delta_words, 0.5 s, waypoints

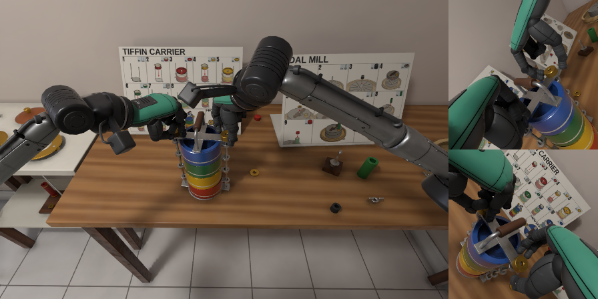R 5 323 362, 0 100 0, -36 0 93, 36, tips 15 22 124, 24 72 126, 6 72 126, -10 40 66, -21 39 60. L -100 328 369, 25 93 26, -66 36 -66, 0, tips 21 -44 80, 17 -51 125, 7 -44 75, -10 -40 66, -22 -39 59. Base. Head 0 42. Camera 540, 0 72 70, 100 0 0

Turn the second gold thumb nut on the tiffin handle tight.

R down 1 away 2 ccw 3 close 1t500500501i500499500m500499499r500500500l500500500 L left 1 down 11 tipnear 1 tipleft 1t500500500i500500499m500500500r500500500l500500500 B500500500
